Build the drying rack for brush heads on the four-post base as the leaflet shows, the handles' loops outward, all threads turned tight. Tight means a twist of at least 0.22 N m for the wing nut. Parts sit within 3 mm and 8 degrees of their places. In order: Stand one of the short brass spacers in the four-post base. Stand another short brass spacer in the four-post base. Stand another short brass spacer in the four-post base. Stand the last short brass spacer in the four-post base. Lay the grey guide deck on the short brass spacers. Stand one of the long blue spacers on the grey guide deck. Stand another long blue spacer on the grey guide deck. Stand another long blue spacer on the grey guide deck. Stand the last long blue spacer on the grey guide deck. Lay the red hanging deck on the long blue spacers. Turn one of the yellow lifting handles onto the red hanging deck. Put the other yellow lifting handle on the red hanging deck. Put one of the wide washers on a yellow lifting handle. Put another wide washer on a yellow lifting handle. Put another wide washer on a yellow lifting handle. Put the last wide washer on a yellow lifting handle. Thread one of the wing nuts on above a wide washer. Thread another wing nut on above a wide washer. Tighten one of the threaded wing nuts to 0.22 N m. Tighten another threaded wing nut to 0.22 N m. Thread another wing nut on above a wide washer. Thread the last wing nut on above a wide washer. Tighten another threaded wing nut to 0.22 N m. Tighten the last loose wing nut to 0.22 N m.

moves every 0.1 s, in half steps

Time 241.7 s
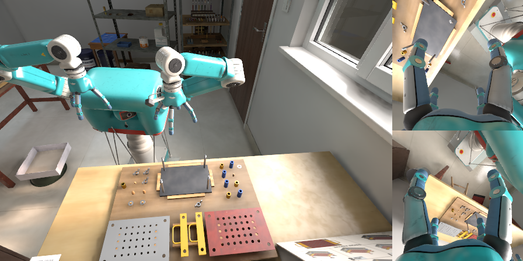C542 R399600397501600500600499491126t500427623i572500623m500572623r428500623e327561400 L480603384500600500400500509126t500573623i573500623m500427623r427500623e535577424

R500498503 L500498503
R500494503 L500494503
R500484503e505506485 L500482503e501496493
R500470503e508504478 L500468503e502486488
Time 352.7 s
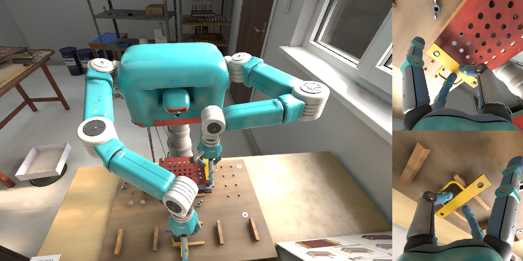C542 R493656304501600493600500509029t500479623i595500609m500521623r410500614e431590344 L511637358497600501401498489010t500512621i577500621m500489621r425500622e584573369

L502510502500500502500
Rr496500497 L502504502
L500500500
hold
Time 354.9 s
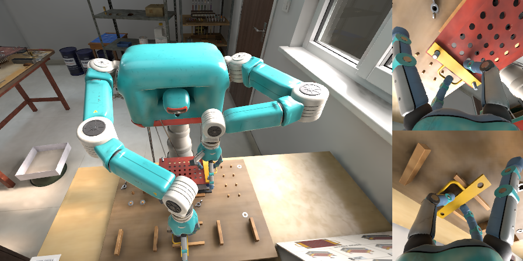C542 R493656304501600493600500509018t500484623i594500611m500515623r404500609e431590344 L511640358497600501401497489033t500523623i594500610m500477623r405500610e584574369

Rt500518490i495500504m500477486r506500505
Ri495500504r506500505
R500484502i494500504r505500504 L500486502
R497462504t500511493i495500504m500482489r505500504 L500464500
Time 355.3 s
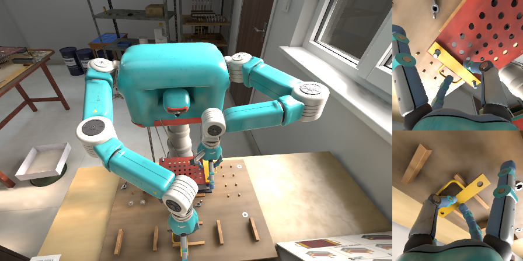C542 R493654304501600493600500509010t500489621i588500615m500512621r410500614e431590344 L511638357496600501401497489032t500523623i597500608m500477623r403500608e584573369

R492434515t500512493i495500503r506500504 L515450508500494498500
R485418536t500513492i495500503m500481488 L541454522500484498500
R474424557 L562468531500476498500
R468436572i496500502r504500502 L574486537500474498500
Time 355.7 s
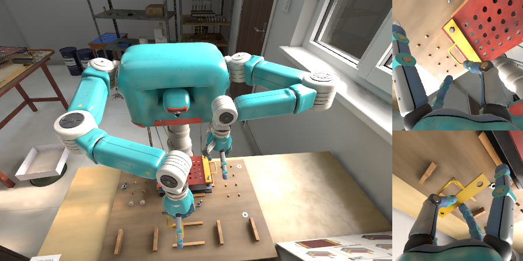C542 R489639312501600492600499509010t500489621i583500619m500512621r416500618e422582341 L521630362498600500403498476032t500523623i597500608m500477623r403500608e591567375

R460450581i496500502r504500502e437472491 L568500534500478498500
R457462587e438476495 L555504526500484498500
R457472589i496500502r504500502 L534502517500490500500
R456482593i496500502r504500502 L513500508500496500500
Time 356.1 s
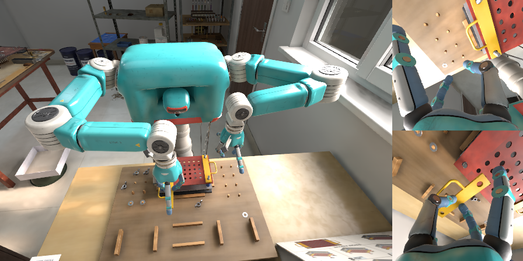C542 R480631331502600492600499509010t500489621i579500621m500512621r420500620e408577340 L531631367498600500406498466032t500523623i597500608m500477623r403500608e602566384

R456488593
R454494593r503500502
R462500581
R473508561
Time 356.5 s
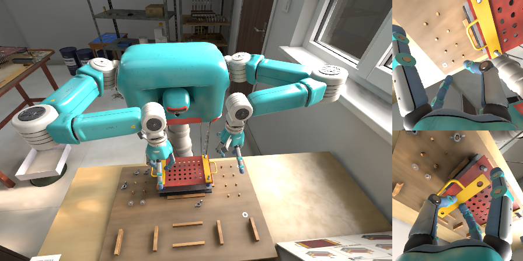C542 R471631349502600492600499509010t500489621i576500622m500512621r423500622e399578340 L531631367498600500406498466032t500523623i597500608m500477623r403500608e602566384

R483510536i499500500r500500499
R492504515
hold
R502498502r501500500
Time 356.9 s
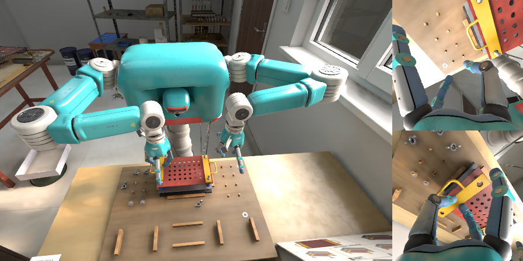C542 R470633352502600493600499509010t500489621i575500622m500512621r423500621e398579341 L531631367498600500406498466032t500523623i597500608m500477623r403500608e602566384

hold
Lt500502501m500497501
Lt500514504m500485504
R500496502 Lt500530504m500468504
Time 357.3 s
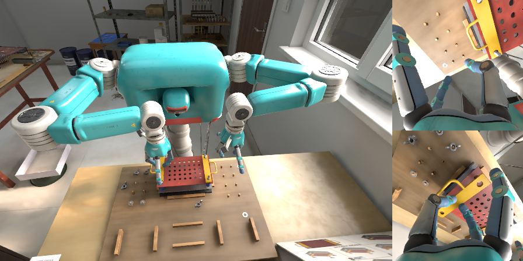C542 R470633352502600493600499509010t500489621i575500622m500512621r425500621e398579341 L531631367498600500406498466046t500530626i597500608m500470626r403500608e602566384

Lt500540501m500457500
Lt500536496m500462496
hold
Lt500511496
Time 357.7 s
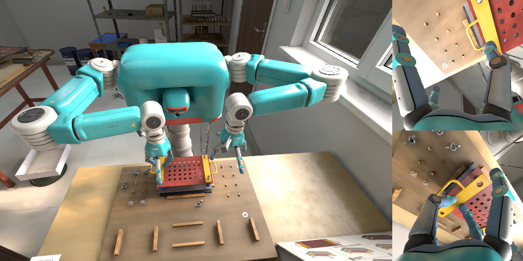C542 R470633352502600493600499509010t500489621i575500622m500512621r425500621e398579341 L531631367498600500406498466126t500570624i597500608m500430624r403500608e602566384

hold
hold
Lt500501500
hold
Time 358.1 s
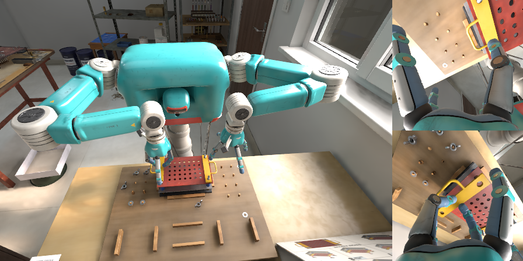C542 R470633352502600493600499509010t500489621i575500622m500512621r425500621e398579341 L531631367498600500406498466126t500573623i597500608m500427623r403500608e602566384

R500500502500500502500 L503498505500498500500t500489501m500508500
R502508502501500504500 L511498508500496500500t500487500m500512500
R504512503 L521496511500494500500m500511500
R502512502502500502500 L527496512500490500500t500492499m500510499
